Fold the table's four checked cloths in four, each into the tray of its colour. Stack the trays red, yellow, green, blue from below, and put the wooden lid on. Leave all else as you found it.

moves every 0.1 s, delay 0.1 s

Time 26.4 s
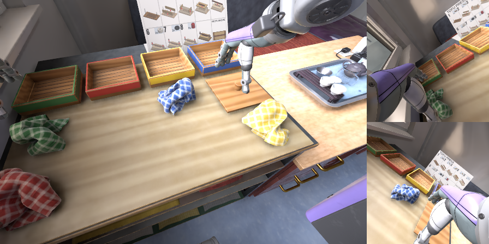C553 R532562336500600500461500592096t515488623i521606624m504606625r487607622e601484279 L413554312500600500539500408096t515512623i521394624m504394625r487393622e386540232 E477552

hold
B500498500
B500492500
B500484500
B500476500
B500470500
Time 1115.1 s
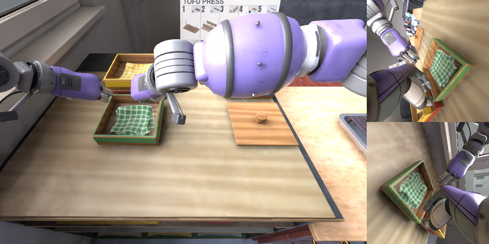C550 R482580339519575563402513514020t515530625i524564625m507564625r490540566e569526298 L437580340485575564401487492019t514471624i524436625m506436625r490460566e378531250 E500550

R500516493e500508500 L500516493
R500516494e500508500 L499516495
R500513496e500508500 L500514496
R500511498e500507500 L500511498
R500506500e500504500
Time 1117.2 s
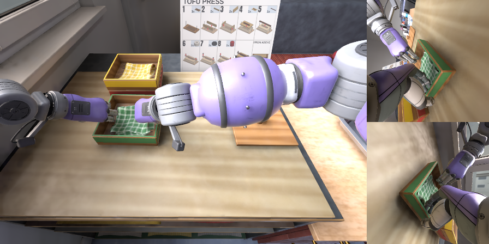C550 R481595335519575563402513514020t515530625i524564625m507564625r490540566e568536298 L437595337485576564401486492019t514471624i524436625m506436625r490460566e378535250 E500550

hold
L501500500
hold
Rt500503499i499499500 Lt501499500
Rt500507499i499495500m500496500 Lt501495500i500504500m500504500
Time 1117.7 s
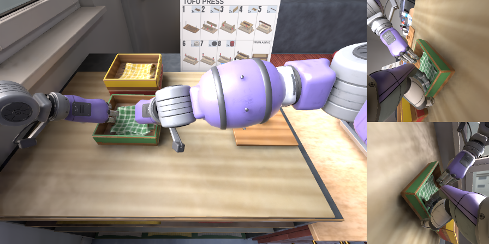C550 R481596335519575563402513514019t515530625i524564625m507564625r490540566e568536298 L437596337484576564401486492019t514471624i524436625m506436625r490460566e378535250 E500550

hold
Ri500495500m500496500 Lt500496500i500504500m500504500
Rt500503500i500495500m500495500 Lt500496500i500504500m500504500
Rt500503500i500495500 Lt500496500i500504500m500504500
Rt500498500i500499499m500495500 Lt500496500i500504500m500504500
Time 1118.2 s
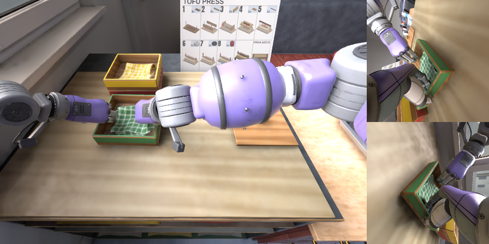C550 R481596335519575563402513514008t515536624i524558626m507559625r490540566e568536298 L437596337485576564401486492010t515465624i524441625m506441625r490460566e378535250 E500550

Rt500501500i500497499m499499500 Lt500496500i500501500m501500500
Rt501515495i498491497m499494497r500501499 Lt500492497i499504498m500504498
Rt503528488i497485494m499488493r500500497 Lt502479491i498510496m499510495r500500498
Rt504533483i496482492m499485491 Lt504469484i497516493m499516492r500500497
Rr500500497 Lt504469484i497517493m499516492
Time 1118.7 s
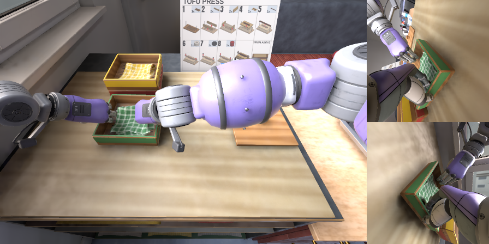C550 R481596335519575563402513514003t515538624i523556625m507556624r490540564e568536298 L437596337485576564401486492003t515461624i524443625m506443625r490460565e378535250 E500550

Rt504532484i497482492m498485492r500500497 Lt504469484r500500497
Lr500500497
Rr500500497 Lm497515492
L499500500500500500500r500500497
Ri493484493m496486493r500501497
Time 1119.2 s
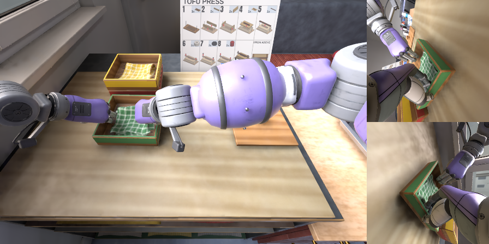C550 R481596335519575563402513514003t517538624i527555625m509555624r490540560e568536298 L437596337485576564401487492002t517461624i525444625m509444625r490460560e378535250 E500550

Lr500499497
hold
Ri497482492r500501498
R500499501 Lm495516491r500499499
R500498502
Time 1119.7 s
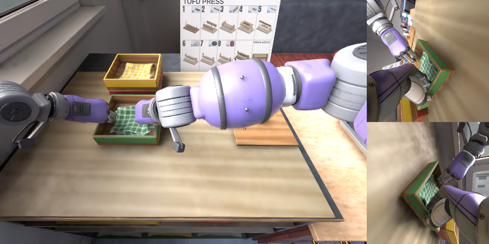C550 R481596335519576563402513514003t514538624i518556625m504556625r490542557e568536298 L437596337485576564401487492002t517461624i525444625m510444625r490459557e378535250 E500550

Ri503481492r500501499
Lr499499499
hold
Rt503533483i492485493m501487493
hold
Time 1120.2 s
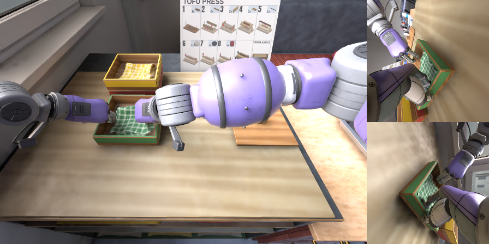C550 R481596336519575563402513514002t517537624i529554625m504554624r490543555e567536298 L437596337485576564401487493002t517461624i525444625m510444625r489457556e378535250 E500550

R501499499t502533483i492484493 L499499500
R500497499i497482491 L500497500t504468483
R500494499 L500494500
R500491499 L500491499
R501489499 L500489499
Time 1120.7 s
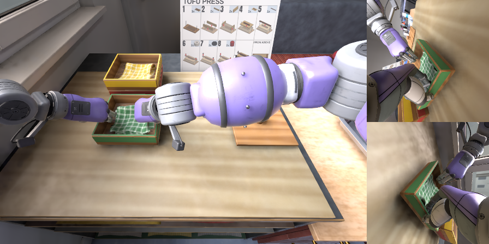C550 R481594335519575563402513514003t516538624i521555625m507555624r490543555e568536298 L437595337485576564401487493002t517461624i525444625m510444625r489457556e378534249 E500550

R501487498e500488501 L500487499
R500483499 L499484499
R500480499t501532483i499482492 L499480499
R500476499 L500476499
R500474499 L500474499
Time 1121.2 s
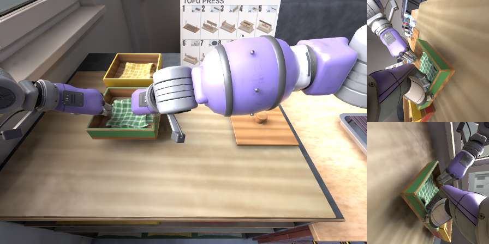C550 R481586335519576563402513514002t515538624i518555625m507555624r490543555e568529298 L437586336485576564401487493002t517461624i525444625m510444625r489457556e377533248 E500550

R500472499 L499473499
R500473499i502481492m499487494 L499473500t505468483i496515493m495517490
R500476500 L500476500e500491501
R501478503 L500478502
R501480509i496485493m498487493e501484498 L500480509
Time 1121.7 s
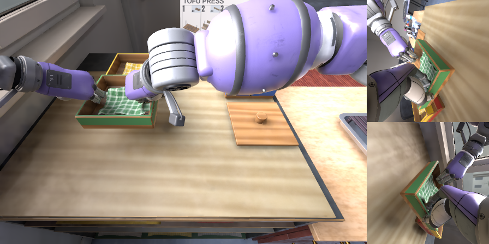C550 R481572334519576563402513514002t516537624i526554625m507555625r490543555e569522298 L437573336485576564401487493002t517461624i526444625m510444625r489457556e377530247 E500550

R501483515 L500482515
R501486521 L500485521
R500490525 L500490524
R499494526 L499495526
R498498527 L497498527500499500500
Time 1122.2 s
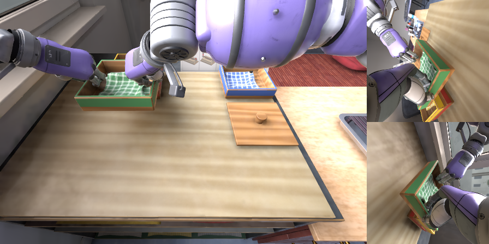C550 R481565344519576563402513515003t515538624i526554625m508555625r490543555e568517297 L437566345485576563401487493002t518461624i526444625m510444625r489457556e379527253 E500550

R497500529 L496499529
R497501531 L496500530
R496501533e486503503 L495500532
R496501535e483501503 L495500534501499501500
R496501535 L495500534
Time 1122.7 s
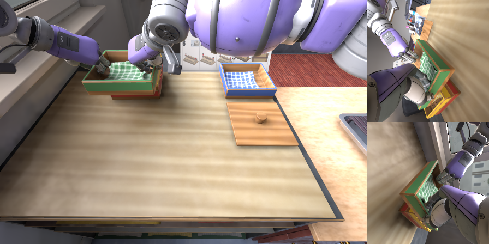C550 R479565360519576562402513514003t515538624i526555625m508555625r490543555e563518299 L436565361485576563401487492002t518461624i526444625m510444625r489457556e385528264 E500550

R496501533501499499500 L495500532i495514494m495518489
R497501532t503533484i494484493m498488494 L495500531e517499522
R497501530 L495500529e518498522
R498501526500500500500 L496499526i497515494m498517491e517499519
R498501522 L497500522
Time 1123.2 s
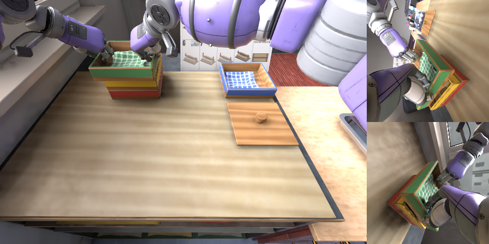C550 R478565376519576563402513514003t516538624i527555625m508555625r490543555e553521300 L434566377485576563401487492002t516461624i524443625m507444624r489457556e394528276 E500550

R499503519 L498501519m500515492
R500504517 L498502516m504512494
R501504515t503532483i493483492 L499503514
R501504513 L500503512t503469484m499516492
R501505509 L500503509
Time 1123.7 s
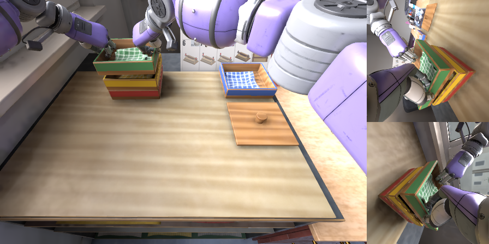C550 R477566385518576563402513513003t515538624i523555626m508556625r490543555e544525301 L433567386485576563401487492002t518461624i525443625m505444625r489457556e402529284 E500550

R501504505i498481491 L500503506
R501501502 Lt501469484m496517490
R501500501
hold
Lm500515492
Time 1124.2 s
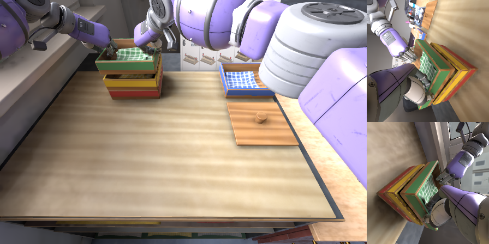C550 R477567387518576563402513513003t516538624i522555625m508556625r490543555e541526300 L433568388484576564401487492002t518461624i525443625m505444624r489457556e405530286 E500550

hold
R501501500
R501501500501500500500 L500500500501499501500t500469484m495517490
R501501501503500500500 L500500500502499501500
R501502501503500500500 L499501501503500501500
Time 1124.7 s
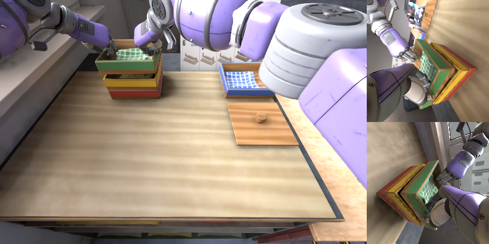C550 R477568387518575564402512513003t516538624i523555625m508556625r490543555e541526300 L433568388484575564401486491002t518461624i525444625m508444624r489457556e405530286 E500550

R500503500503500501500 L499501501503500501500m498515492
R500503500503500501500 L499501500503500501500
R501502500 L500500500503500501500m501514493
R501503500502500500500 L500500500m504513494
R500503500 L500501500
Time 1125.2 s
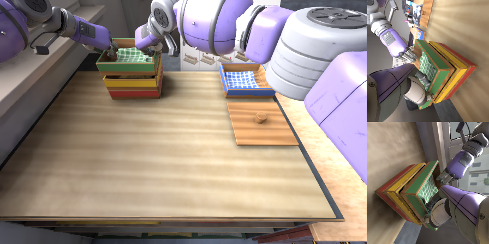C550 R477569388517572567401510514003t516538624i523555625m508556625r490543555e544527301 L433568388483571568401485491002t518461624i525443625m505444624r489457556e403531285 E500550

R500503500 L499502500501499500500t500469484m498515493
R500502500 L499502500
R500502500 L499502500
R501503500 L500502500i496516493m502514493
R501503499 L500502500
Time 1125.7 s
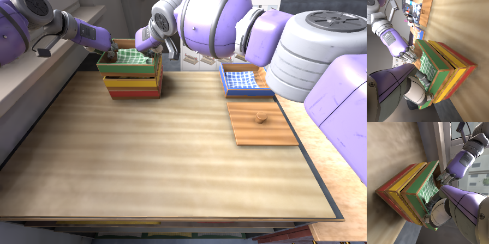C550 R477570388517571568401510514003t516538624i523555625m508556625r490543555e544528301 L433570389483571569402486490002t517461624i525444625m501444625r489457556e402532284 E500550

R501503499 L500503500
R501503500 L500503500
R501504500 L500503500t500470484
R500504500 L499503500
R500504500 L499504500
